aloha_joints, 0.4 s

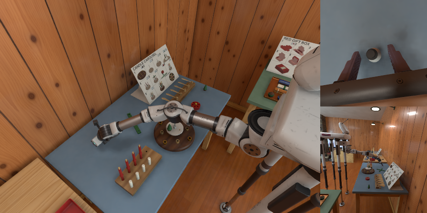R joints 2 84 -113 49 -111 49 -117, 984 238 31, 56 0 -83, 0 -100 0, 55. Torso joints 666. Base. Camera 311 548 990, 40 -57 -72, -82 -58 0
[0.037, 1.471, -1.966, 0.852, -1.942, 0.851, -2.040, 0.50, 0.666, 0.000, 0.000, 0.000]

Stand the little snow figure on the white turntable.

[0.011, 1.442, -1.965, 0.788, -1.936, 0.826, -2.068, 0.50, 0.666, 0.000, 0.000, 0.000]
